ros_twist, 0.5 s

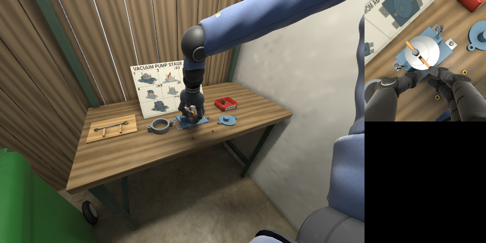R 648 -185 73, 26 -8 -96, -57 -81 -9, 11, tips 0 -18 177, 15 16 178, -15 16 178. Base. Head -13 39. Camera 139 -24 474, 76 -17 -63, -22 -98 0

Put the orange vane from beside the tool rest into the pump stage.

twist: {linear: {x: 0.014, y: 0.004, z: 0.000}, angular: {x: 0.00, y: 0.00, z: 0.00}}
gripper: {position: 0.011}
thumb: {thumb_x: 0.000, thumb_y: 0.000, thumb_z: 0.000}
index: {index_x: 0.000, index_y: 0.000, index_z: 0.000}
middle: {middle_x: 0.000, middle_y: 0.000, middle_z: 0.000}
cmd_vel: {linear: {x: 0.000, y: 0.000}, angular: {z: 0.000}}
head: {pan: 0.00, tilt: 0.00}
